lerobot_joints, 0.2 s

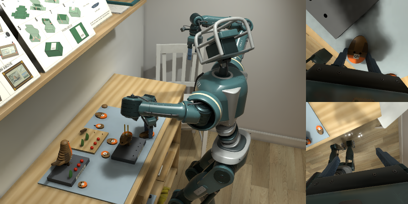R joints 4 123 30 119 -45 99 -139, 287 -302 1187, 0 0 -100, 0 -100 0, 110. L joints 104 37 -121 122 -92 65 131, 356 134 872, 0 0 -100, 74 -67 -1, 54. Torso joints 383. Base. Camera -300 1431 1979, 37 -76 -53, -89 -45 2
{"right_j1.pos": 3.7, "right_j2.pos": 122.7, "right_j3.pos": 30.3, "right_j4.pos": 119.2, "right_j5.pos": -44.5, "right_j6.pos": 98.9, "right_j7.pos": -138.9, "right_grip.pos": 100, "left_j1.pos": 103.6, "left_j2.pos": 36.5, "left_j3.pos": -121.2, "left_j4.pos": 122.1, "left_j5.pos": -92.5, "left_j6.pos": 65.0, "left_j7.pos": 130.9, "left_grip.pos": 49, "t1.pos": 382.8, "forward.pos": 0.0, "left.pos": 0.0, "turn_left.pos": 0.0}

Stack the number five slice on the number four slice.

{"right_j1.pos": 3.7, "right_j2.pos": 122.8, "right_j3.pos": 30.4, "right_j4.pos": 119.2, "right_j5.pos": -44.4, "right_j6.pos": 98.9, "right_j7.pos": -139.0, "right_grip.pos": 100, "left_j1.pos": 108.5, "left_j2.pos": 38.2, "left_j3.pos": -119.4, "left_j4.pos": 123.5, "left_j5.pos": -87.0, "left_j6.pos": 67.6, "left_j7.pos": 131.7, "left_grip.pos": 40, "t1.pos": 382.4, "forward.pos": -0.1, "left.pos": 0.1, "turn_left.pos": 0.0}
